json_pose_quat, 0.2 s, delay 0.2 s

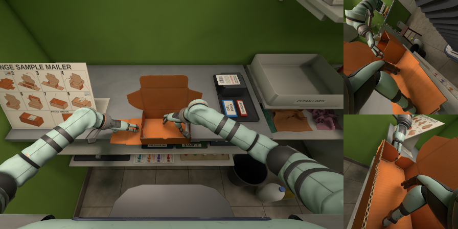R 429 -6 910, 0 0 -100, 54 84 0, 81, tips 13 -10 103, 17 89 104, 3 89 105. L 416 215 890, 22 0 -98, -10 99 -2, 81, tips 8 11 102, 16 -89 104, 1 -91 104. Base. Head 0 54. Camera 70 0 1526, 57 0 -82, 0 -100 0
{"right": {"position": [0.429, -0.006, 0.910], "rotation": [0.001, -0.280, -0.960, -0.002], "gripper": 0.081, "thumb": [0.013, -0.010, 0.103], "index": [0.017, 0.089, 0.104], "middle": [0.003, 0.089, 0.105]}, "left": {"position": [0.416, 0.215, 0.890], "rotation": [0.111, -0.050, 0.993, -0.005], "gripper": 0.081, "thumb": [0.008, 0.011, 0.102], "index": [0.016, -0.089, 0.104], "middle": [0.001, -0.091, 0.104]}, "base": [0.000, 0.000, 0.000], "head": [0.000, 0.951]}

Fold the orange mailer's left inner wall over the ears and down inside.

{"right": {"position": [0.428, -0.006, 0.910], "thumb": [0.013, -0.010, 0.104], "index": [0.017, 0.088, 0.105], "middle": [0.003, 0.090, 0.105]}, "left": {"position": [0.411, 0.216, 0.882], "rotation": [0.105, -0.048, 0.993, 0.005], "gripper": 0.074, "thumb": [0.018, 0.009, 0.103], "index": [0.020, -0.089, 0.104], "middle": [0.006, -0.089, 0.105]}}
